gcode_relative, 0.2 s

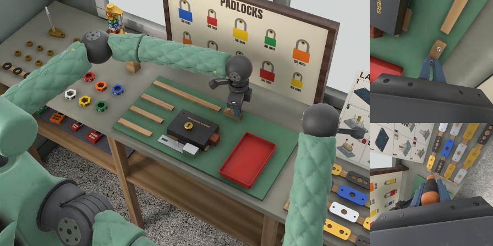R 570 -697 281, 44 0 -90, -75 -55 -36, 29. L 743 -343 45, 0 0 -100, 97 23 0, 9. Camera -283 -877 1361, 52 39 -76, 54 -84 -6

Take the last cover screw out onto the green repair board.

T1 G91 G1 X0.0 Y0.0 Z0.0 A0.0 B0.0 C0.0 S0.9
T2 G91 G1 X0.0 Y0.0 Z0.0 A0.0 B0.0 C0.0 S24.3
